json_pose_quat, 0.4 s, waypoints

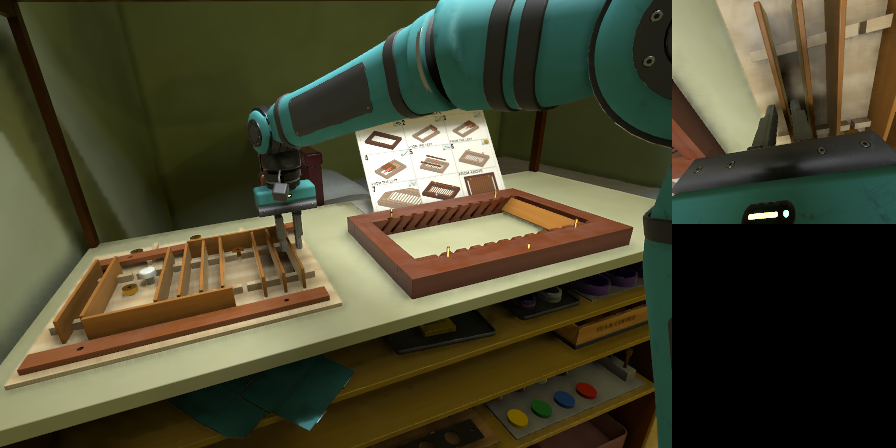R 610 403 52, 0 0 -100, -28 96 0, 20. Base. Camera -43 322 346, 93 -2 -37, -4 -100 -7
{"arm": {"position": [0.610, 0.403, 0.052], "rotation": [0.000, -0.139, 0.990, -0.001], "gripper": 0.020}, "base": [0.000, 0.000, 0.000]}

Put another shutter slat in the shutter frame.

{"arm": {"gripper": 0.000}}
